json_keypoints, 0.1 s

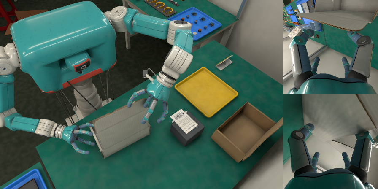R 439 -95 91, 67 73 -12, 10 8 99, 106, tips 0 -59 123, 59 0 123, 0 60 123, -60 0 123. L 563 103 330, 12 -64 -76, -69 50 -53, 105, tips 0 59 123, 59 0 123, 0 -59 124, -59 0 123. Base. Camera 869 -97 941, -50 30 -81, 52 86 0
{"right": {"points": [357.9, -182.9, 106.2, 432.6, -100.3, 29.1, 444.9, -90.7, 153.7], "thumb": [0.0, -59.3, 123.3], "index": [59.3, 0.0, 122.6], "middle": [0.0, 59.7, 123.0], "ring": [-59.7, 0.0, 123.1]}, "left": {"points": [547.6, 179.4, 421.0, 519.7, 133.6, 296.9, 605.5, 71.9, 362.8], "thumb": [0.0, 59.2, 123.0], "index": [58.7, 0.0, 123.4], "middle": [0.0, -58.7, 123.5], "ring": [-58.8, 0.0, 123.1]}, "base": [0.0, 0.0, 0.000]}

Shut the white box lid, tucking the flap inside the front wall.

{"right": {"points": [357.4, -183.7, 102.4, 432.6, -102.0, 25.0, 444.0, -90.8, 149.5], "thumb": [0.0, -59.4, 122.5], "index": [59.5, 0.0, 122.4], "middle": [0.0, 59.1, 122.8], "ring": [-59.0, 0.0, 122.9]}, "left": {"points": [505.3, 148.5, 422.8, 477.3, 117.2, 294.0, 563.7, 47.9, 353.4], "thumb": [0.0, 59.8, 123.0], "index": [58.7, 0.0, 123.3], "middle": [0.0, -58.7, 123.4], "ring": [-58.8, 0.0, 123.0]}, "base": [0.1, 0.0, 0.000]}
